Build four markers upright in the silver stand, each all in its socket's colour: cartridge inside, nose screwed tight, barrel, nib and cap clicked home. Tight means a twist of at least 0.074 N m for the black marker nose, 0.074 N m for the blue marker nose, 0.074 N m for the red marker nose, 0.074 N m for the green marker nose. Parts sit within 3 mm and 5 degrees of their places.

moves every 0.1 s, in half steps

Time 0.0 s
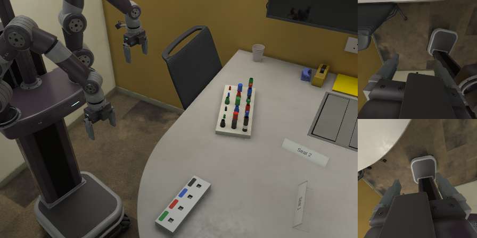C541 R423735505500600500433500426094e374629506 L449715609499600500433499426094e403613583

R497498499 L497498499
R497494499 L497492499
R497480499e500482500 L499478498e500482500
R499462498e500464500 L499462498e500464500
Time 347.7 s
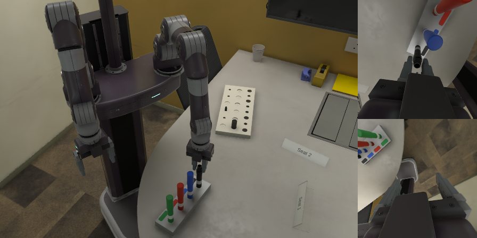C541 R431719444500600500416500446094e418606484 L518762478500600500403500525027e510640501

L499498503500392500500
L499498503500392500500
L501498502500394500500
L501498502498392501500
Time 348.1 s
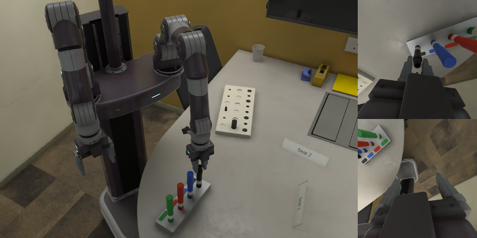C541 R431719444500600500416500446094e418606484 L518762478500600500414501450027e510640502

L499498503498392501500
L499500503500392500500
L498500501500394500500
L498498501498394501500
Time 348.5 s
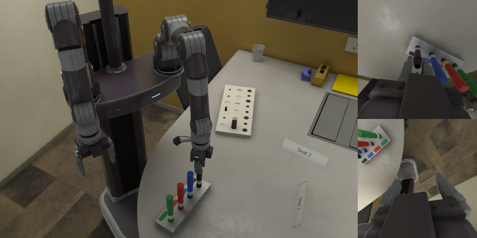C541 R431719445500600500416500446094e418606484 L518762478500600501475501403027e510640502

L499498503498394501500
L499498503500392500500
L499498503500392500500
L501498502498394501500
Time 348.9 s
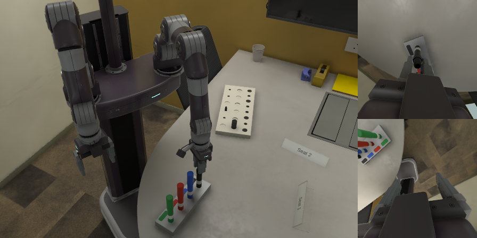C541 R431719445500600500416500446094e418606484 L518762478500600501550500414027e510640502

L501498502498392501500
L500498500500392500500
L498498501500392500500
L498500501500392500500
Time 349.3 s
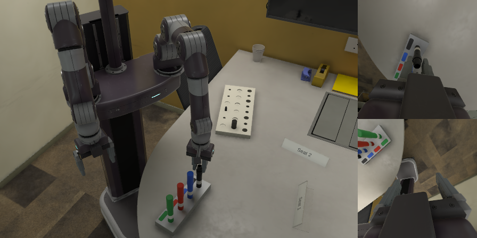C541 R431719444500600500416500446094e418606484 L518762478500600500597500475027e510640502

L499500503500416500500
L501498502499458498500
hold
L499498503500500500500
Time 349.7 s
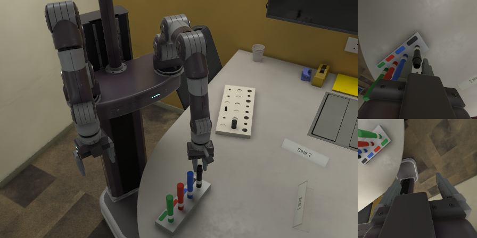C541 R431719444500600500416500446094e418606484 L518762478500600500599500513027e510640502

L499498503500500500473
hold
hold
hold
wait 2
